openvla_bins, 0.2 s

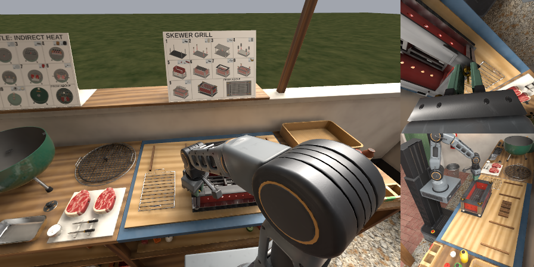R -15 214 608, 0 77 63, -59 52 -62, 17. Base. Camera 718, 0 -77 -63

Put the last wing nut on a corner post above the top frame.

128 128 128 128 180 171 1 128 128 128
